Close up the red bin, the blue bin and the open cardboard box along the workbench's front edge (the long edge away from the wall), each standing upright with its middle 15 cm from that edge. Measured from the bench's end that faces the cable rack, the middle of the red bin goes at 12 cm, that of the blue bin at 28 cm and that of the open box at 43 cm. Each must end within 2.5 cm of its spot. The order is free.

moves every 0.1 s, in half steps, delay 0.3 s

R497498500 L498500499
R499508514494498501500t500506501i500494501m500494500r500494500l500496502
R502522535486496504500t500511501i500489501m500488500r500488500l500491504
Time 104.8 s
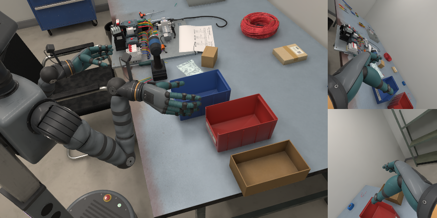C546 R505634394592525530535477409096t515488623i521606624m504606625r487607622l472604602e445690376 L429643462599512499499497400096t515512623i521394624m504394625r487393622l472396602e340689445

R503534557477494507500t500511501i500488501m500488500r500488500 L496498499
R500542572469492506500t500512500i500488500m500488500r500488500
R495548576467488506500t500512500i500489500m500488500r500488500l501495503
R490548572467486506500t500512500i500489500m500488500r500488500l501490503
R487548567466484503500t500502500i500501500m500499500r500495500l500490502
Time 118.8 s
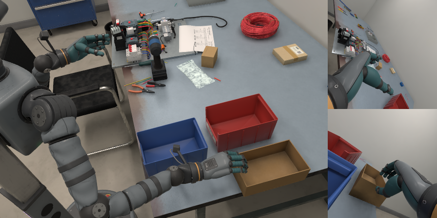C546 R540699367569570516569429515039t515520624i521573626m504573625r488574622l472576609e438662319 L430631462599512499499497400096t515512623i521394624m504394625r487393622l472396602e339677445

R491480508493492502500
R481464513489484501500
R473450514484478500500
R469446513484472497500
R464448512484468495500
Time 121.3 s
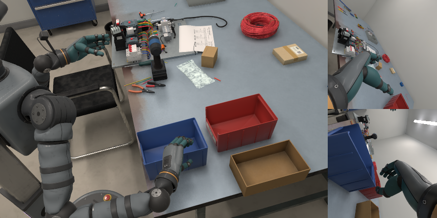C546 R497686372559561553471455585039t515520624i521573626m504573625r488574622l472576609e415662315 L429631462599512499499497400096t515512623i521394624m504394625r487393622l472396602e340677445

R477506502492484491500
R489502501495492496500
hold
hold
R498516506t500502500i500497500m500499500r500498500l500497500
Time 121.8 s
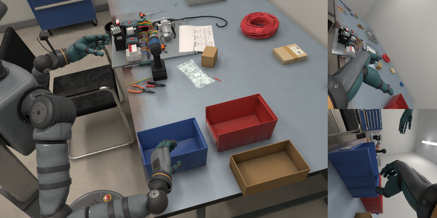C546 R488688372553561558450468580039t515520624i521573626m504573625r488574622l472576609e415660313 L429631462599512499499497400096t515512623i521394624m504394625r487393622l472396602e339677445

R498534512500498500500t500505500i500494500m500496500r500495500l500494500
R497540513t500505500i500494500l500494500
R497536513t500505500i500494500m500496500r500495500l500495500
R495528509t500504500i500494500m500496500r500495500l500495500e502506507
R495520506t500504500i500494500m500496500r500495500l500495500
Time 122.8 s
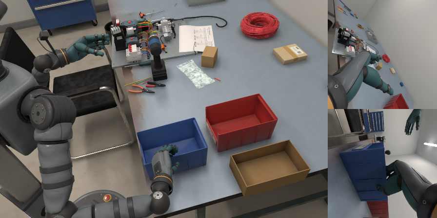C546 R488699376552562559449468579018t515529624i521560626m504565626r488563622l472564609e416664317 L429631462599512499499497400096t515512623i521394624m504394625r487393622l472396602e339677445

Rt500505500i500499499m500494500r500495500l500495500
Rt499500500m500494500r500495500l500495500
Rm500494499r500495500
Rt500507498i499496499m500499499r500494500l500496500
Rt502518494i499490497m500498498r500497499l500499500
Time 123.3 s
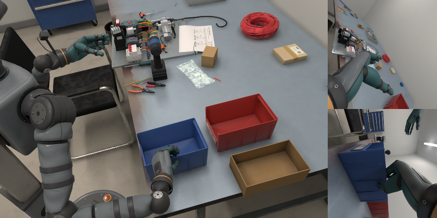C546 R488698376552562559449468580006t515534625i521554626m504556626r488555622l472556609e416664316 L429631462599512499499497400096t515512623i521394624m504394625r487393622l472396602e339677445

Rt503522492i499488496m500497498r500496498l500498500
Rt503523491i499490496m500496498r501495498
Rr501495498
Rt503524490i499489495m500496498r501494497l500499500
Rt503526488i500487494m500495497
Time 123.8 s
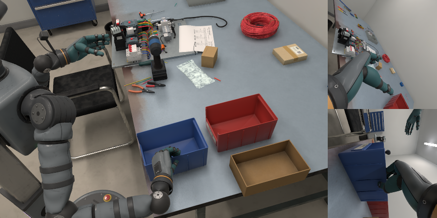C546 R488698376552562559449468580000t515537624i521551625m504552624r487552622l472552609e416664316 L429631462599512499499497400096t515512623i521394624m504394625r487393622l472396602e339677445

R496496499t503527488
R497484497
R497468497
R497458500
R497456500
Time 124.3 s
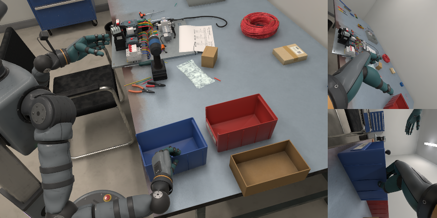C546 R488698376552562558449468580000t516537624i523550624m504552624r487552622l472551609e416664316 L429631462599512499499497400096t515512623i521394624m504394625r487393622l472396602e339677445

R497470500t502526488m501492496
hold
hold
hold
R498498524510508500500
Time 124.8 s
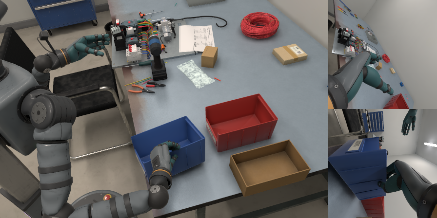C546 R488690376552562558449468580000t515538624i524549624m504554625r487553622l472551609e416661314 L429631462599512499499497400096t515512623i521394624m504394625r487393622l472396602e339677445

R499500551516514500500
R501506568520518501500e483534533
R503514572520522501500m500490495r502492496
R501520555518518500500
R498526534514512499500
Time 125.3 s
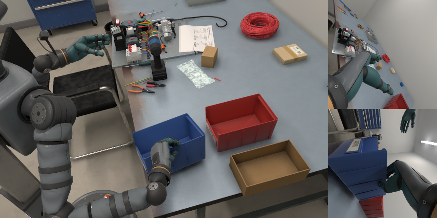C546 R489690384556558559454463581000t515537624i524549624m504555625r486553623l472551609e413666319 L429631462599512499499497400096t515512623i521394624m504394625r487393622l472396602e339677445

R497528516508506499500
R496524505504502501500
R497512500
R497502500503500500500
Ri496488495m501490494r502493497
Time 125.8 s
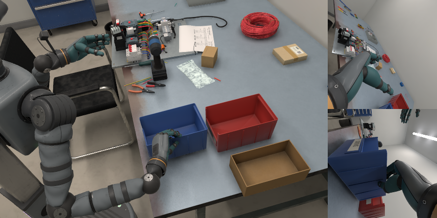C546 R490697395563551558464453581000t515537624i523549624m503554625r487553622l472551609e409673328 L429631462599512499499497400096t515512623i521394624m504394625r487393622l472396602e340677445

R497498497
R497498497500500500500t502520492i498491495m501492495r501495498
R497500500t501507498i501496498m501497499r500498499
R497502500t501500500i503501500m500501500r499500500l500501500
Rt500499500i501502500m500501500r500501500l500502500
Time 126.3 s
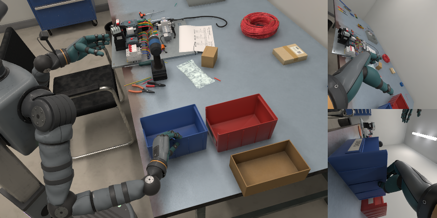C546 R490698395564551558465452580000t514537624i520549624m503554625r487553622l472551609e409674328 L429631462599512499499497400096t515512623i521394624m504394625r487393622l472396602e340677445

R497498497t500499500i501502500m500502500r500502500l500503500
R492476494t500498500i501502500m500502500r500503500l500503500
R487452487t500495500i501508501m500506500r500504500l500506500
R495450478506506502500t500490500i500514501m500512500r501510499l500512500
R506464471515514504500t501486500i499516500m500515499r501514499l500518500
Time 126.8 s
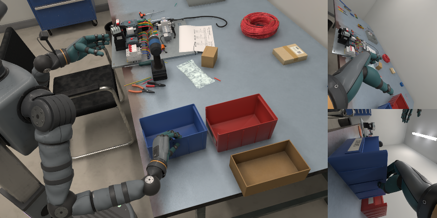C546 R489698395563551558465452580004t515535624i523552624m504557626r487555622l472553609e409673328 L429631462599512499499497400096t515512623i521394624m504394625r487393622l472396602e340677445

R518484466522520508500i499515500r501510499
R527502460526522509500i498509500r500510500l500511500
R533514460526524509500t500498500
R533522463526524509500i498501500e500518528
R535522464525524510500r500501500e506516528
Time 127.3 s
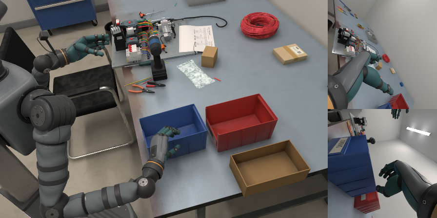C546 R492689387568547557476441577036t515521624i523571625m503573625r488570621l473572609e404673329 L429631462599512499499497400096t515512623i521394624m504394625r487393622l472396602e340677445

R538520464524526512500e509516530
R541522469521526512500
R544522474520528514500
R548520482519528515500
R551520488517530514500
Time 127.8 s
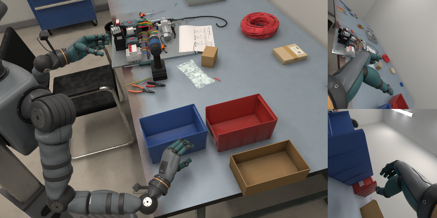C546 R502694377576541551500423563039t515519624i521573625m503574625r487575622l472576609e406678337 L429631462599512499499497400096t515512623i521394624m504394625r487393622l472396602e340677445

R555518493514530514500
R555518499513530516500
R555512499512530517500
R552506499510530519500e520506519
R545498495512528520500e517502504
